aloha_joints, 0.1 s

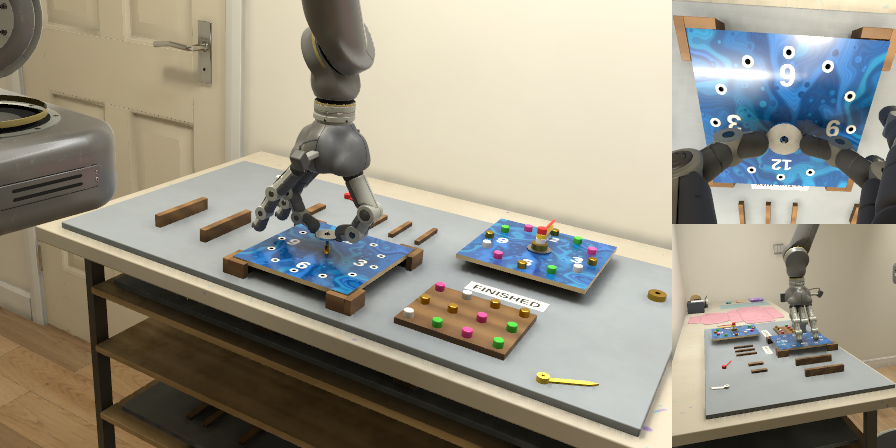R joints 25 40 18 116 -34 32 -91, 531 -72 68, 0 0 -100, -10 100 0, 30, tips 0 -27 158, 30 105 171, 0 26 159, -30 106 170. Torso joints 821. Base. Camera -284 -695 487, 75 56 -36, 61 -79 6
[0.428, 0.704, 0.322, 2.024, -0.596, 0.560, -1.584, 0.20, 0.000, -0.027, 0.158, 0.030, 0.105, 0.171, 0.000, 0.026, 0.159, -0.030, 0.106, 0.170, 0.821, 0.000, 0.000, 0.000]

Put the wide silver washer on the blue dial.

[0.414, 0.731, 0.305, 2.021, -0.603, 0.529, -1.561, 0.10, 0.000, -0.025, 0.157, 0.030, 0.105, 0.171, 0.000, 0.023, 0.159, -0.030, 0.106, 0.170, 0.821, 0.000, 0.000, 0.000]
